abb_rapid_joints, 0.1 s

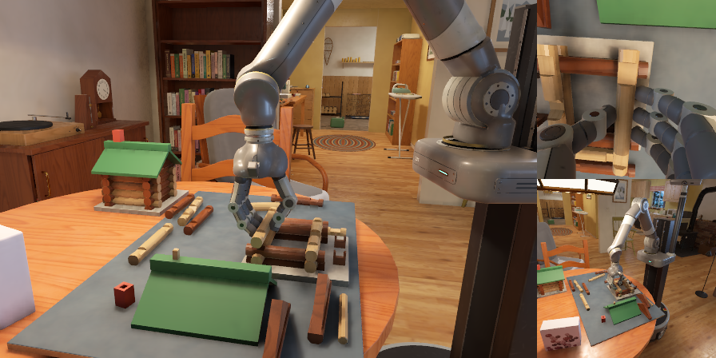R joints -4 31 2 114 -10 44 7, 531 54 92, -6 3 -100, 97 -23 -6, 18, tips 0 -24 175, 30 18 178, 0 17 177, -30 17 177. Torso joints 732. Base. Camera 566 832 404, -6 -96 -27, -100 5 2
MoveAbsJ [-3.8,30.9,1.9,114.5,-10.0,43.9,6.5], vmax, fine, tool0;
g_MoveTo 18.4;
Set_thumb [0.0,-24.3,174.8];
Set_index [30.3,18.2,177.5];
Set_middle [0.0,17.4,177.2];
Set_ring [-30.3,16.7,177.3];
Set_torso [731.7];
Set_base [0.0,0.0,0.0];

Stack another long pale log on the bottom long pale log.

MoveAbsJ [-2.1,33.5,3.0,111.3,-10.1,48.4,2.9], vmax, fine, tool0;
g_MoveTo 3.6;
Set_thumb [0.0,-12.9,170.9];
Set_index [30.3,12.8,175.9];
Set_middle [0.0,11.7,175.4];
Set_ring [-30.3,9.9,174.9];
